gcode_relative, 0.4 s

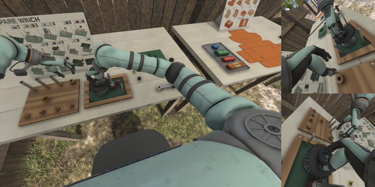R 479 101 88, -2 0 -100, 49 87 -1, 41, tips 12 12 104, 20 66 105, 5 66 105. L 548 237 116, 0 0 -100, -35 94 0, 34, tips 13 -16 105, 20 -63 106, 5 -63 105. Base. Camera 130 -19 499, 47 -17 -87, -28 -96 4

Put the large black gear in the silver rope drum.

T1 G91 G1 X0.1 Y0.7 Z-3.5 A0.5 B-0.1 C-0.5 S25.9
T2 G91 G1 X0.0 Y0.0 Z0.0 A0.0 B0.0 C0.0 S34.2
